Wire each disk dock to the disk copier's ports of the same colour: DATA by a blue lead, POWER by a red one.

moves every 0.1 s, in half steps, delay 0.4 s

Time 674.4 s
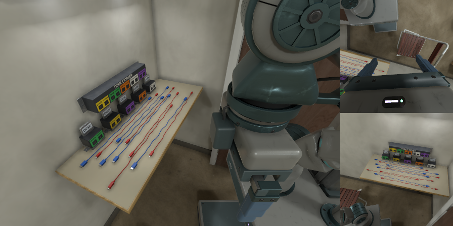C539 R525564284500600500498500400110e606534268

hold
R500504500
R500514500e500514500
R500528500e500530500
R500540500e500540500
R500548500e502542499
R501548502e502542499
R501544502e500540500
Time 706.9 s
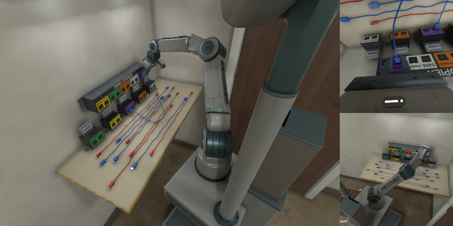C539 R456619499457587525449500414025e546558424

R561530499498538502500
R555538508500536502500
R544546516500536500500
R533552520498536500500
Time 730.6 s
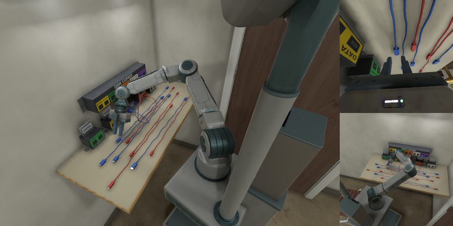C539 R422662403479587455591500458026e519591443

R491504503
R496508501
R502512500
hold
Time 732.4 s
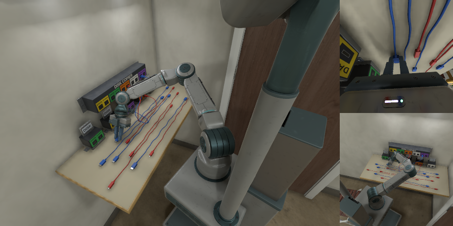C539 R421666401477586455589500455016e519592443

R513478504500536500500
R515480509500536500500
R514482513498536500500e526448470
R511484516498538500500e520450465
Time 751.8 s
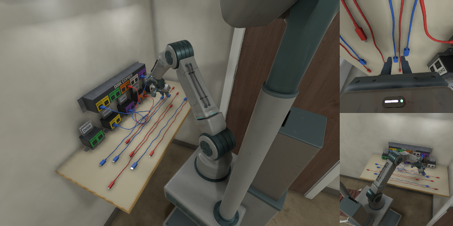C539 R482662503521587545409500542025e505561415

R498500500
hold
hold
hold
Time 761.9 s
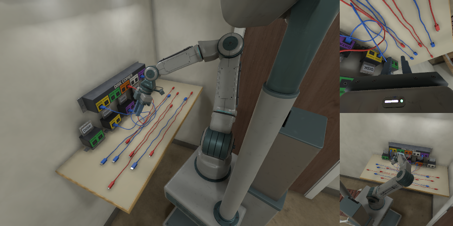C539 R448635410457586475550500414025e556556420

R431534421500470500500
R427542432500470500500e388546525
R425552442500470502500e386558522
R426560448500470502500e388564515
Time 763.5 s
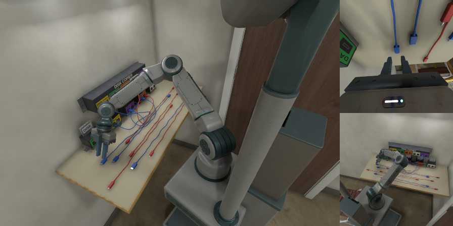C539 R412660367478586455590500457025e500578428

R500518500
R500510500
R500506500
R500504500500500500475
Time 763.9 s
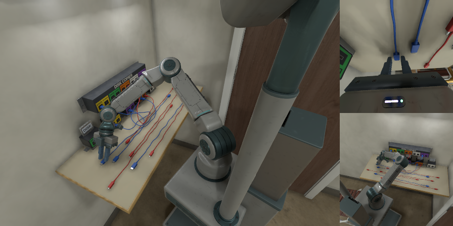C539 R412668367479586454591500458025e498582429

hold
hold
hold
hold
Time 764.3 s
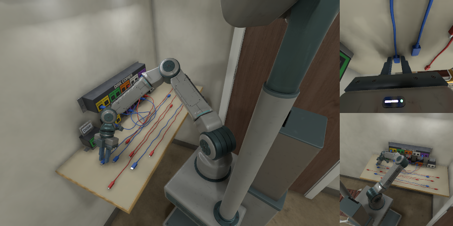C539 R413669367479586454591500459016e498582429

hold
R498492500500502500500
R500476502500504500500
R509448504500514500500
R521426510500524500500
R531416518500530500500
R540416527500534500500
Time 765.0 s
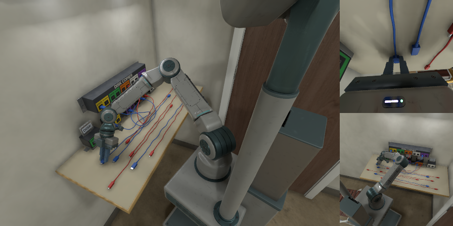C539 R413667368478586455590500457016e499581429

R546424539500536498500e590430471
R548430547500536498500
R549438557498536500500
R549446566500538500500
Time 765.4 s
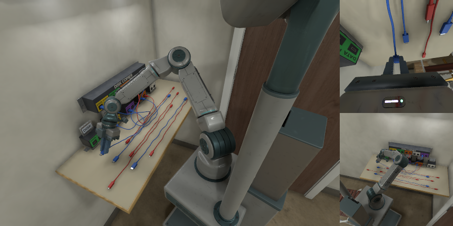C539 R419650372469586461579500438016e513564423

R550454572500538500500
R548458575500536500500
R546464583500536500500
R543468587500536500500
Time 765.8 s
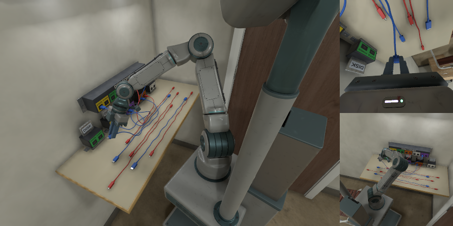C539 R430636384459587471558500418016e534552415

R541472589500536500500
R537476590500536500500
R532480593500538500500
R526482596500538500500
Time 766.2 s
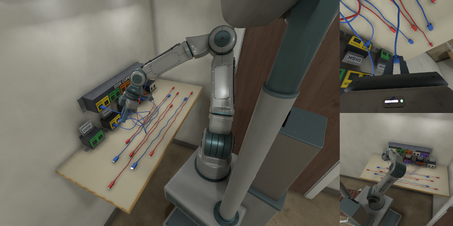C539 R440628402452586483533500406016e550546407

R519488599500536498500
R510492601500536498500
R495496599500538500500
R479498594502538500500e456500510
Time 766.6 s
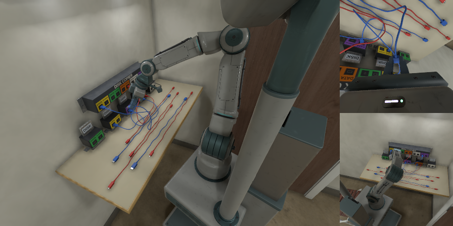C539 R447623422450586497505500400016e557543401

R458502586502536500500
R444504573502534500500
R442504553502526500500
R452502532500516500500
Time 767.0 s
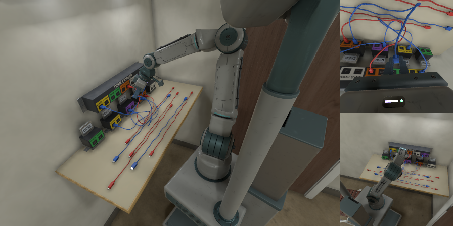C539 R446622444451587511477499403016e550543401

R471502515500508500500
R487500506
hold
R498500500
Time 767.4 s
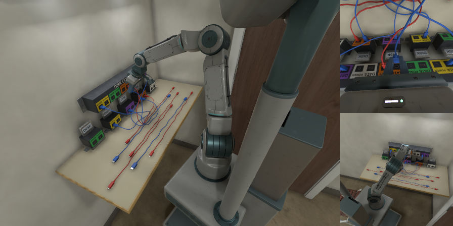C539 R435622456454587520459500409016e537545406

hold
hold
hold
R493500503
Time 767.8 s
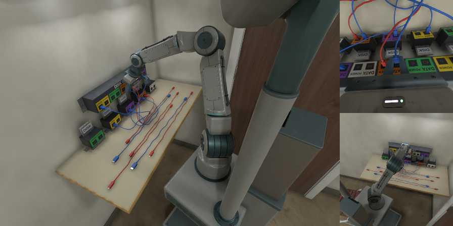C539 R433622457454586521458500409016e535546406

R484500507
R478502508
R478502510
R478502508
R478502510
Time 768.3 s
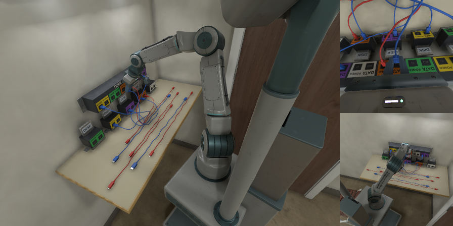C539 R432622457454586521458500409016e534546408

R480502511
R484500507
R493500505
R500502500
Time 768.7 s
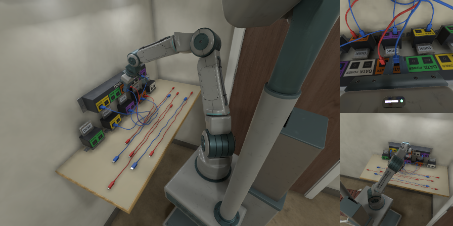C539 R429622458455587521458500409016e531548410

R502502498
hold
hold
R500500498500500500510
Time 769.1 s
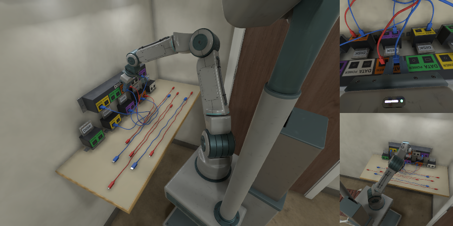C539 R429622458455587521458500409016e532548409

R500500498500500500509
hold
hold
hold
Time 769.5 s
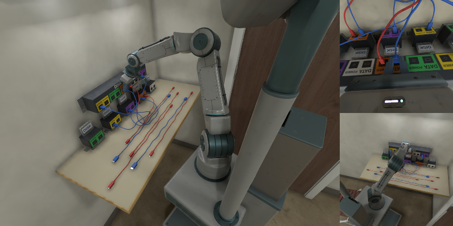C539 R429622458454586522458500409016e532547409

R509492497
R519484493500502500500
R543480485500512500500
R568482482500522500500
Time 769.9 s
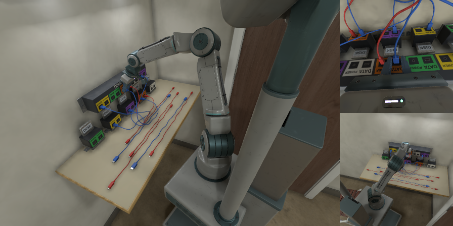C539 R429622458454586521458500409025e532547409

R588488485500530500500e534460421
R596500499498536500500
R594510521498536500500
R588514540500536498500
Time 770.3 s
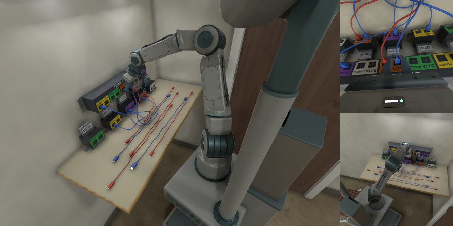C539 R438619456456586525450500413025e537542399

R581518557500536498500
R573520570500536500500
R565520579500536500500
R561520582500536498497
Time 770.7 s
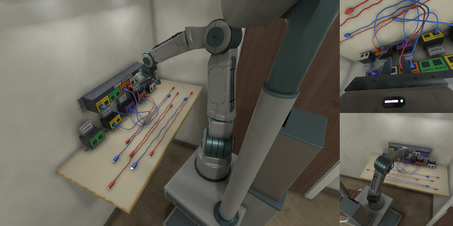C539 R458620459465586536429500430025e541536385

R554522585500538498500
R549524588500538500500e494522556
R545530589500536500500e493528562
R545534589500536500500e485532562
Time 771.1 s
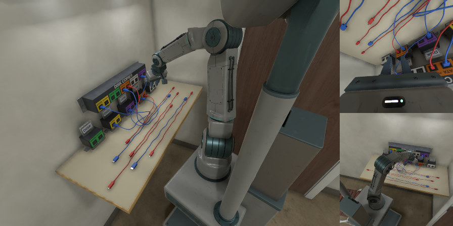C539 R473624476476586544412500452022e541538390

R538536586500536500500e479536563
R536540586500536500500e474540565
R533544587500536498500e470546566
R529548586502536498500e468554567
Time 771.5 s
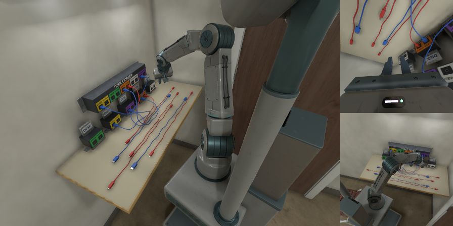C539 R484631496489587549402500479022e539544403

R525550586502538500500e468560567
R526552584500538500500
R526554580500536500500
R526558574502534500500
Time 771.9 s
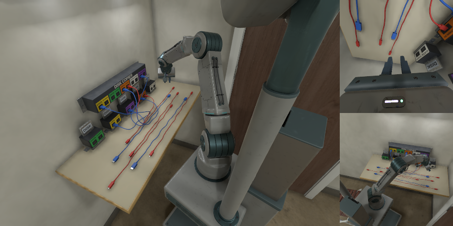C539 R491640515503587550400500506022e533554418

R522558561502526500500
R515554543500518500500
R508534522500510500500
R503514507
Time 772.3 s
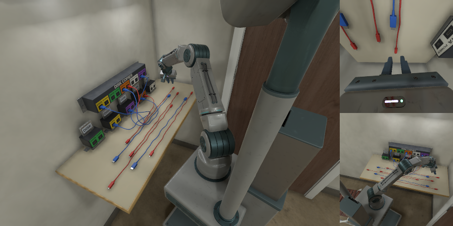C539 R497652532517587547406500533022e526570432

R500502500
hold
hold
hold
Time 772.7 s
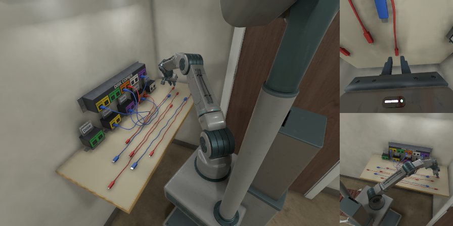C539 R499660538521587545409500542022e523579438

R501518504
R503536509
R501538508
R501526506
R502516502
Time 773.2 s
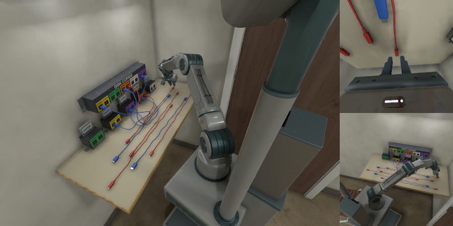C539 R499660538520587545409500541022e523580438

R500514500
hold
hold
R500504500500500500478
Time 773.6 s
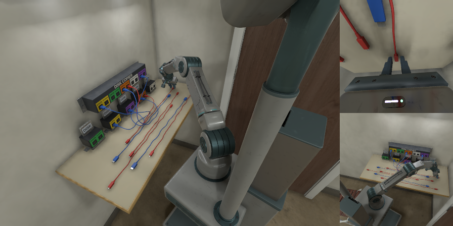C539 R499667540521587545409500541022e522583440

hold
hold
hold
hold
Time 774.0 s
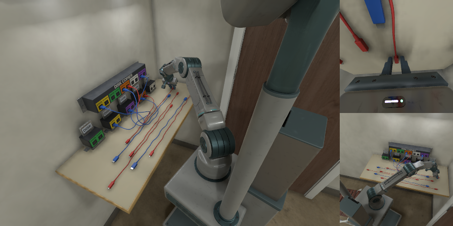C539 R499668540521587545409500541022e522584440

hold
R502490498500498500500
R501474494500494500500e516480493
R501442484500486500500e528456481
R499420469500476500500
R495416446500468500500
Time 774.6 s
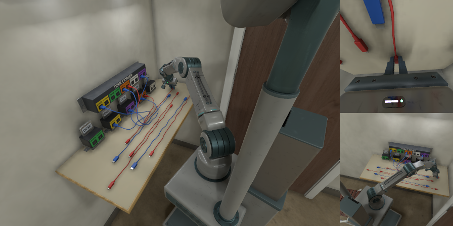C539 R499668540520587546409500541011e522583440

R491426425500466500500
R485438412500464500500
R481450403498464500500
R475460398498464500500
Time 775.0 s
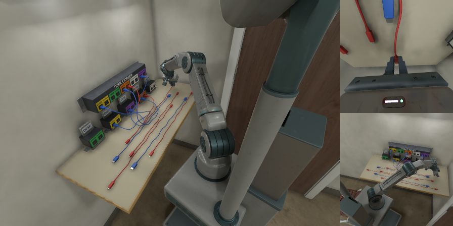C539 R499655535514586548404500528011e529569432

R471466397498464500500e535444429
R470470397498464500500
R468474397498462500500
R464476396500462502500
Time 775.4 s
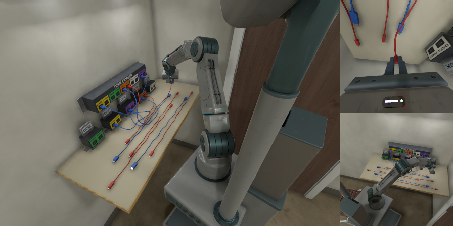C539 R496643515501586551400500501011e536552415

R461480398500464502500
R457484399498464500500
R448492401498464500500
R439506410498464500500
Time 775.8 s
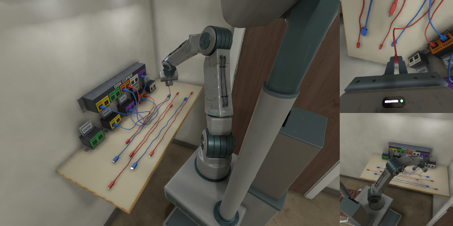C539 R489636493487586549404501473011e542542399

R430520423500462500500e502498498
R421538443500462502500
R417554465498462502500
R415568487498462502500
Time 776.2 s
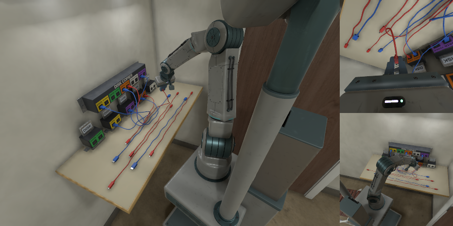C539 R479634470475586544414501448011e543537388

R418574504500464500500
R420572516500466500500
R423566523500466500500
R435550525502474502500
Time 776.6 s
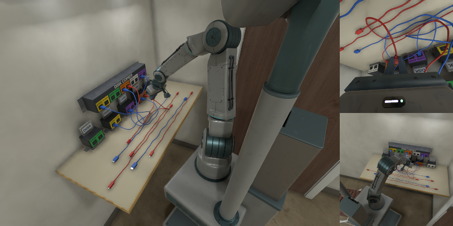C539 R462643459463587534433500426011e540542400

R450532520502486502500
R472514511500494500500
R489504506
hold
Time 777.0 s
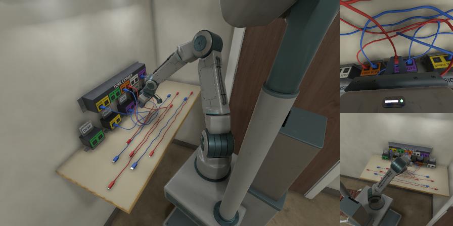C539 R445659463456587523454500411011e533556420

hold
hold
hold
R493498505
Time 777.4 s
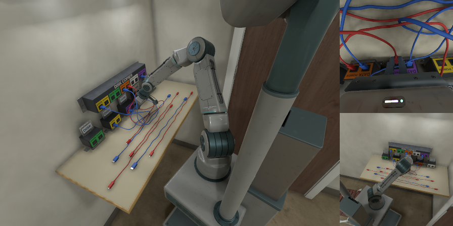C539 R439662465455587521458500409011e531559424

R486498508
R484500507
R487500506
R486498508
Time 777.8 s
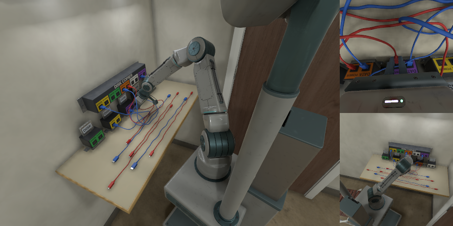C539 R439661466455587521458500409011e530559424

R484500509e496512509
hold
hold
hold
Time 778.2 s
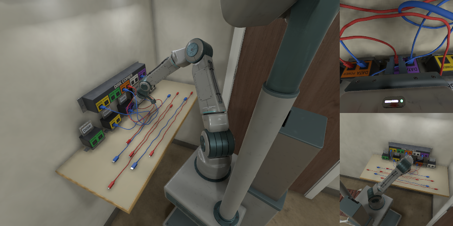C539 R435661467455587521458500409011e529561425

R489500506
R482500509
R482500509
hold
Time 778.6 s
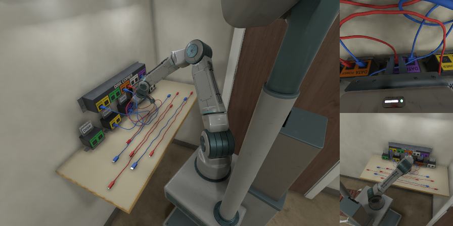C539 R435661468455587521458500409011e529562426

R495500503
R504500501
R504500499
R504500499
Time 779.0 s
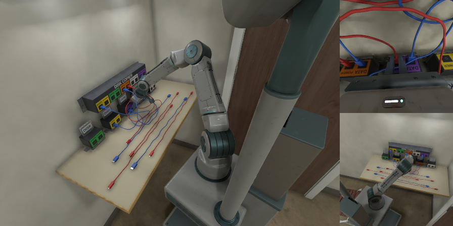C539 R434661468456587520458500409011e528563427

hold
hold
R502500498500500500510
R502500498500500500509
